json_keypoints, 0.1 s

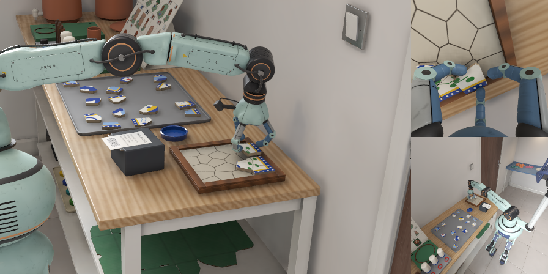R -197 -684 41, 17 1 -98, 58 -81 9, 45, tips 0 -33 134, 21 12 130, -28 19 134. Base. Camera -1663 16 813, 84 -33 -42, -35 -94 4
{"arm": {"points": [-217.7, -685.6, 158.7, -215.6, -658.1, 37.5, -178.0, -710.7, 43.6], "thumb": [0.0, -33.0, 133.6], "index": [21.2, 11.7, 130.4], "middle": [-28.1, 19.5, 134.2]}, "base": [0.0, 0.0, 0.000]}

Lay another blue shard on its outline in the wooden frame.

{"arm": {"points": [-213.8, -680.2, 152.4, -211.8, -662.1, 31.2, -183.9, -703.0, 35.8], "thumb": [0.0, -25.6, 130.6], "index": [21.4, 11.7, 130.5], "middle": [-21.9, 10.2, 130.5]}, "base": [0.0, 0.1, 0.000]}
